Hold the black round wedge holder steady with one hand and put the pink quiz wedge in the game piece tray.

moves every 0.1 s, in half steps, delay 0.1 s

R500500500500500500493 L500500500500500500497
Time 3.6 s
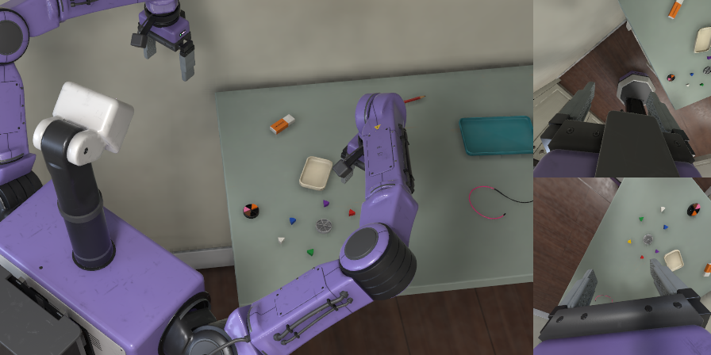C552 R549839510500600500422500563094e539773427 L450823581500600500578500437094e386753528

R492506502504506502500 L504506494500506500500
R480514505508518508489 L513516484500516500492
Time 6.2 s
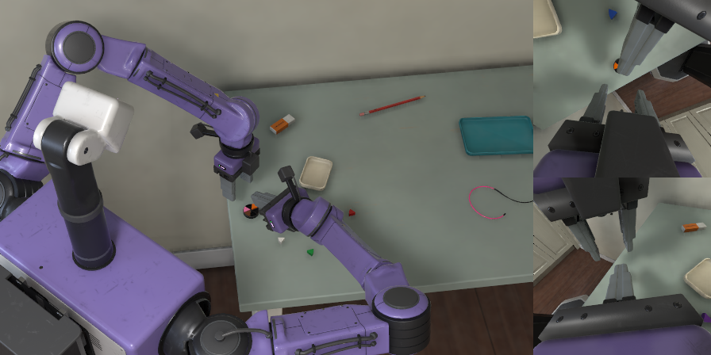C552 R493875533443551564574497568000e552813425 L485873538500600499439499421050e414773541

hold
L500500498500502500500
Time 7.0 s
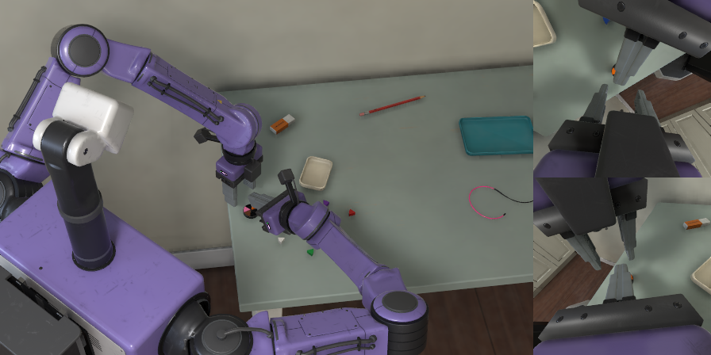C552 R492879534442549566575500566000e552819426 L486877537500600500436500423050e417776542

R502540500 L500538500
R500536500 L502530498
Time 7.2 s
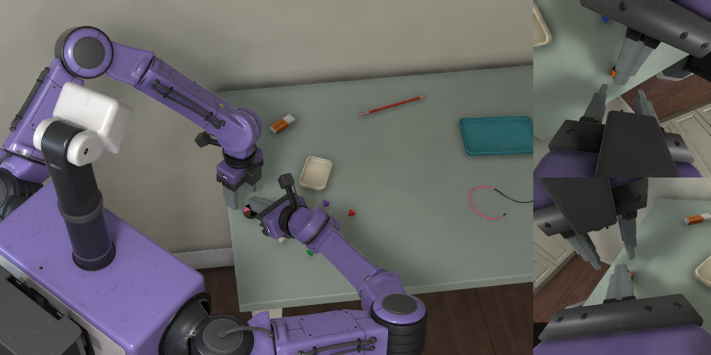C552 R492881534443549566576500565000e552820426 L486880537499600500436500423050e417776542

R500528500502500500500 L500518500
R500522500
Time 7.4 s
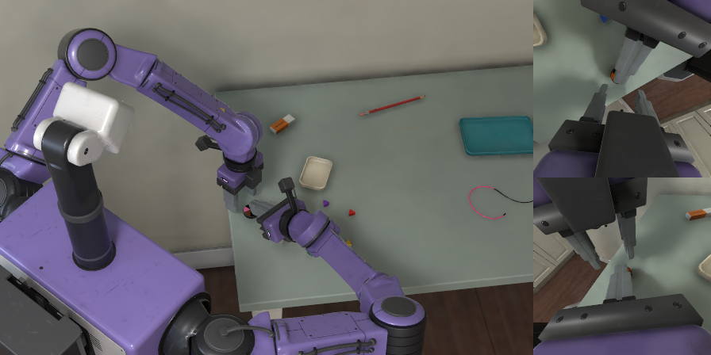C552 R492884534443549566576500565000e551823426 L486883537500600500436500423050e419778542

R500514498 L500504500
hold
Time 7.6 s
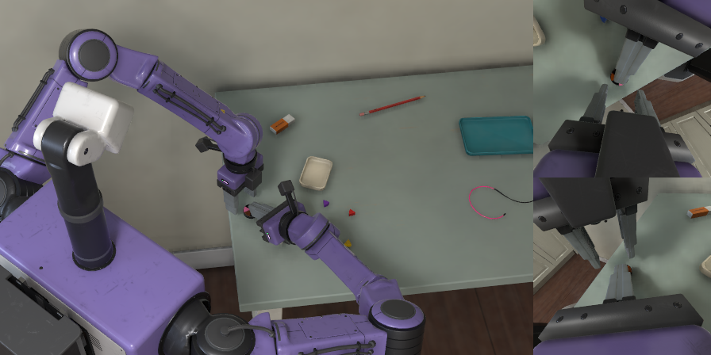C552 R492886534443548566576500565000e551825426 L486883537500600500436500423050e419778542

L500500500500502500500
hold
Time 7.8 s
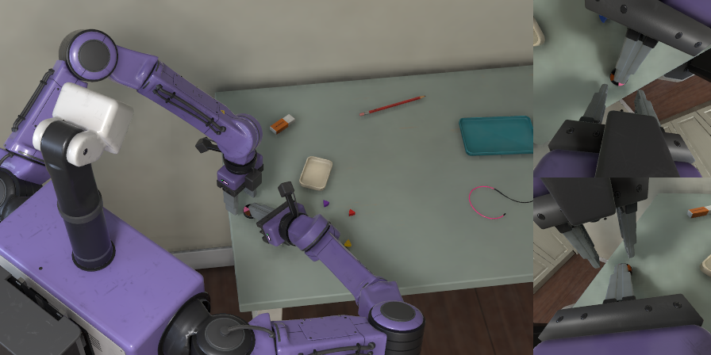C552 R492886534443548567576499565000e551826426 L486883537500600500436500423050e419778542

hold
L500500500
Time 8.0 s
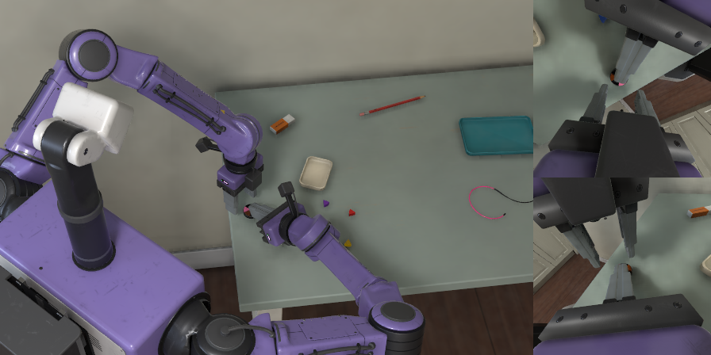C552 R492886534443548567576499565000e551826425 L486883537500600500436500424050e419778542

L500506500500498500467
L500514500
L500520500
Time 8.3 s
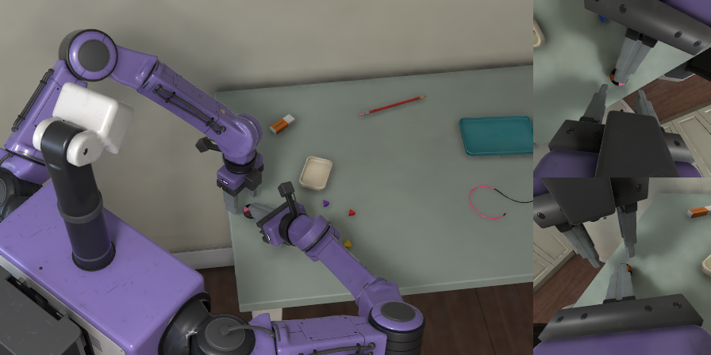C552 R492886534443548567576499565000e551826425 L486883537500600500436500423039e419778542

L500522500
L500522500
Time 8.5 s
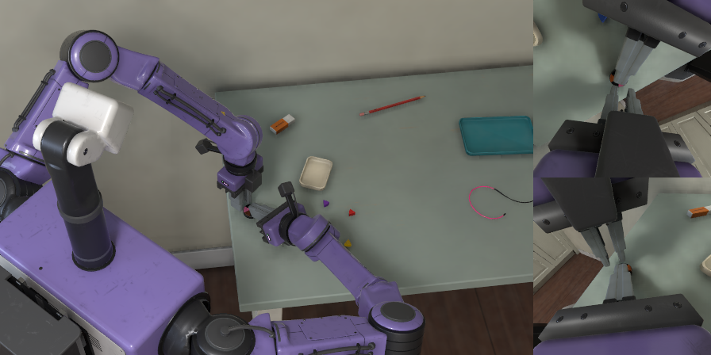C552 R492886534443548567576499565000e551826425 L486885537500600500436500423017e420779542

L500518500
L500514500
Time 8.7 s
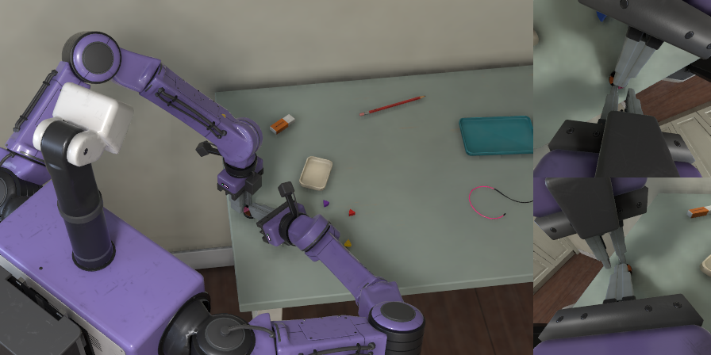C552 R492886534443548567576499565000e551826425 L486887537500600500436500423017e421780542

L500512500
L500510500
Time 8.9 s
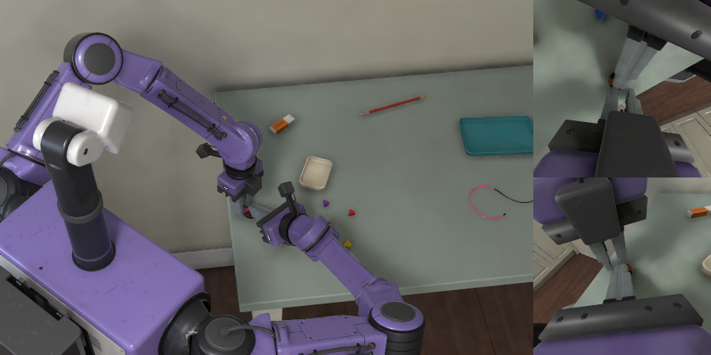C552 R492886534443548567576499565000e551826425 L486888537500600500436500423017e421781542

L500508500
hold
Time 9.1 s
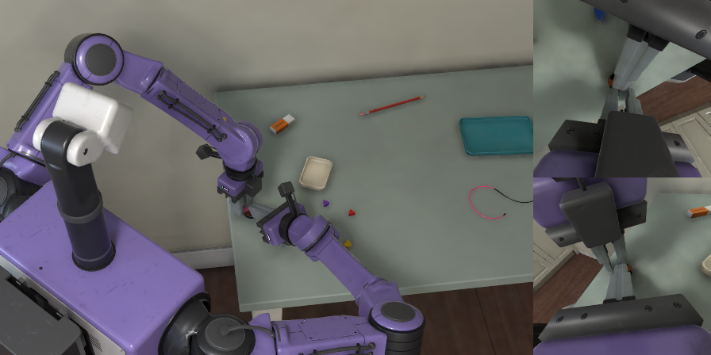C552 R492886534443548567576499565000e551826425 L486889537500600500436500423017e421781542

hold
L502504500500500500497
L502502502
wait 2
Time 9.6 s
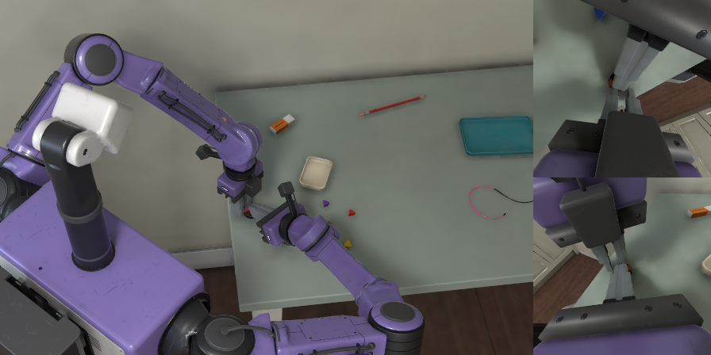C552 R492886534443548567576499565000e551826425 L486889537500600500436500423017e421781542

L502502502500500500497
hold
